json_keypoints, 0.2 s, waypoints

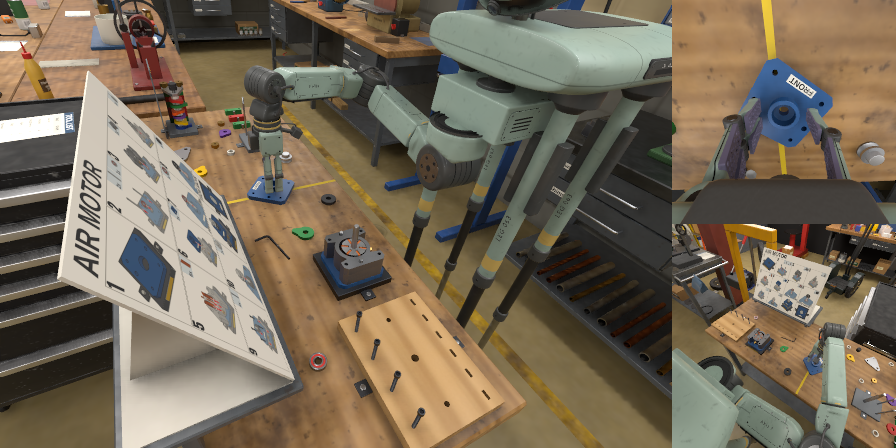R 579 -254 17, 0 0 -100, -9 -100 0, 58. Base. Camera 812 504 524, -39 -66 -64, -89 46 7
{"arm": {"points": [579.2, -253.9, 137.1, 582.7, -215.2, 17.1, 575.8, -292.8, 17.1]}, "base": [0.0, 0.0, 0.000]}

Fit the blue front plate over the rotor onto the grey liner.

{"arm": {"points": [578.9, -254.1, 131.3, 582.6, -215.3, 11.3, 575.7, -292.9, 11.3]}, "base": [0.0, -0.1, 0.000]}
